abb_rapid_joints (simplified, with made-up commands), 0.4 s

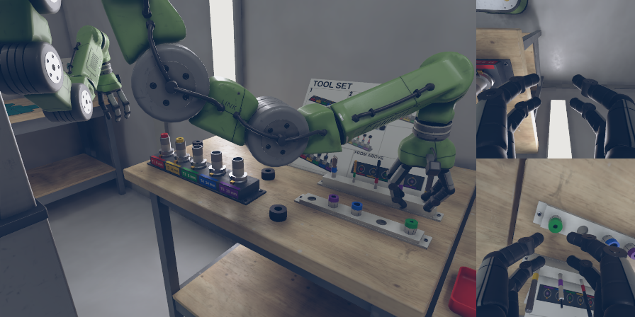R joints 37 13 34 61 140 130 -15, 504 -479 85, 13 5 -99, -38 92 0, 29, tips 19 -23 147, 18 23 146, -18 23 147, -18 -23 146. L joints 47 -21 64 81 113 164 -28, 360 456 160, 14 0 -99, 0 100 0, 42, tips 18 29 146, 18 -29 146, -18 -29 147, -18 29 147. Torso joints 740. Base. Camera -162 -595 425, 68 63 -38, 66 -75 -4
T_ROB_R: MoveAbsJ [37.0,13.2,34.1,60.7,139.9,130.3,-14.9], v10, fine, tool0;
T_ROB_R: g_MoveTo 29.4;
T_ROB_R: Set_thumb [18.7,-22.8,146.6];
T_ROB_R: Set_index [18.4,22.7,146.5];
T_ROB_R: Set_middle [-18.4,23.4,146.7];
T_ROB_R: Set_ring [-18.4,-23.3,146.4];
T_ROB_L: MoveAbsJ [46.8,-20.9,63.6,81.0,112.5,163.7,-27.6], v10, fine, tool0;
T_ROB_L: g_MoveTo 42.2;
T_ROB_L: Set_thumb [18.3,29.1,146.3];
T_ROB_L: Set_index [18.4,-29.1,146.1];
T_ROB_L: Set_middle [-18.4,-28.8,146.6];
T_ROB_L: Set_ring [-18.4,28.9,146.6];
Set_torso [740.1];
Set_base [0.0,0.0,0.0];

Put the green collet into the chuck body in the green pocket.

T_ROB_R: MoveAbsJ [37.0,14.4,28.4,59.8,145.1,121.7,-10.1], v100, fine, tool0;
T_ROB_R: g_MoveTo 22.7;
T_ROB_R: Set_thumb [18.7,-17.3,146.6];
T_ROB_R: Set_index [18.4,17.7,146.5];
T_ROB_R: Set_middle [-18.4,17.4,146.7];
T_ROB_R: Set_ring [-18.4,-18.3,146.4];
T_ROB_L: g_MoveTo 42.4;
T_ROB_L: Set_thumb [18.3,29.2,146.3];
T_ROB_L: Set_index [18.4,-29.3,146.1];
T_ROB_L: Set_middle [-18.4,-29.1,146.6];
T_ROB_L: Set_ring [-18.4,29.2,146.6];
